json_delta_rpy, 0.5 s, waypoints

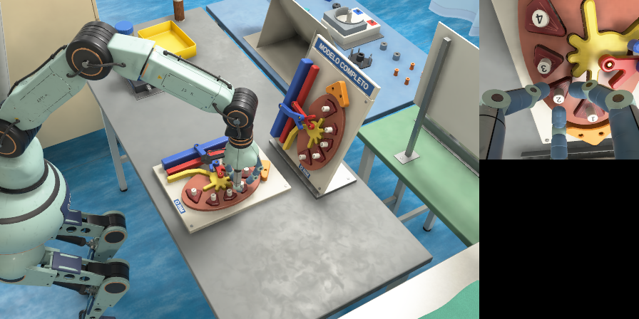R 531 -205 51, 1 -2 -100, 38 93 -2, 26, tips 0 -21 146, 18 10 146, -18 10 146. Base. Camera 344 -1094 1104, 14 67 -73, 98 -20 0

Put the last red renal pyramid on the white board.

{"arm": {"position": {"x": -23.2, "y": 8.1, "z": 74.5}, "rotation": {"roll": -5.1, "pitch": -16.2, "yaw": 0.8}, "grip": 0.24, "thumb": {"thumb_x": 0.0, "thumb_y": -5.8, "thumb_z": 0.6}, "index": {"index_x": 4.2, "index_y": 2.7, "index_z": 0.6}, "middle": {"middle_x": -4.2, "middle_y": 2.6, "middle_z": 0.5}}}
